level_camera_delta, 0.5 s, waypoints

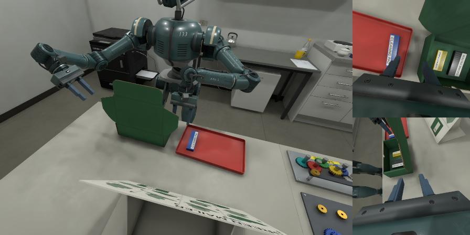R -357 378 592, 68 71 -21, -29 0 -96, 40. L 50 476 568, -8 96 -28, -95 1 30, 58. Base. Camera 1387, 4 63 77, 100 -6 0

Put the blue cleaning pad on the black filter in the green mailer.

R500500500 L565519467501501500500 B500500500
